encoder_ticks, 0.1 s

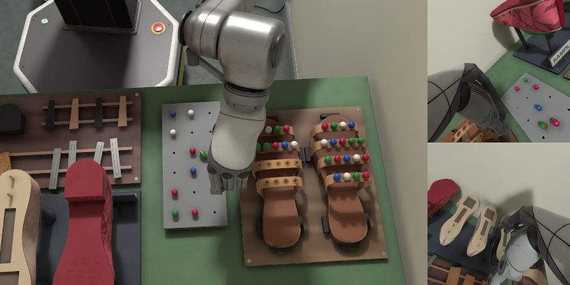R joints 87 30 -58 91 -125 95 -108, 631 55 301, 0 0 -100, 100 0 0, 104, tips 9 -10 133, 25 112 135, 7 113 135, -11 113 131. L joints 9 49 -4 109 43 -68 14, 610 467 71, 7 -1 -100, -99 12 -7, 7, tips 17 -34 122, 18 -68 124, 7 -47 79, -11 -43 71. Torso joints 745. Base. Camera 862 483 839, -37 -5 -93, -9 100 -2
3042,2388,1391,3081,628,3128,816,104,9,-10,133,25,112,135,7,113,135,-11,113,131,2156,2600,2001,3284,2532,1276,2202,7,17,-34,122,18,-68,124,7,-47,79,-11,-43,71,745,0,0,2048

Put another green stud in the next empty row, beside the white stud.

3042,2388,1391,3083,628,3129,818,104,9,-10,133,25,112,135,7,113,135,-11,113,131,2203,2558,1951,3250,2480,1280,2221,7,17,-34,123,18,-68,124,7,-47,80,-11,-43,72,745,0,0,2048
